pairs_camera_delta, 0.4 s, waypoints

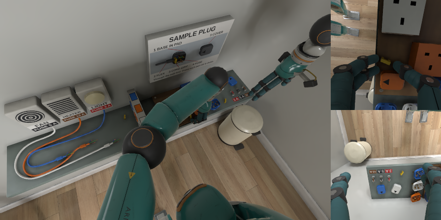R 382 -78 587, -4 48 88, -92 34 -22, 126, tips 0 -75 146, 12 74 147, -12 74 147. L 115 20 686, -16 49 86, -44 -81 38, 24, tips 0 22 145, 12 -21 147, -12 -19 145. Base. Camera 633, 5 -48 -88

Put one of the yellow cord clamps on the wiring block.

R: position x=+0 y=+0 z=+0 thumb thumb_x=+0 thumb_y=+0 thumb_z=+0 index index_x=+0 index_y=+0 index_z=+0 middle middle_x=+0 middle_y=+0 middle_z=+0 | L: position x=+1 y=-7 z=-13 rotation rx=+0.0 ry=+0.0 rz=+0.1 grip=+4 thumb thumb_x=+0 thumb_y=-1 thumb_z=+0 index index_x=+0 index_y=+1 index_z=+0 middle middle_x=+0 middle_y=-6 middle_z=+2
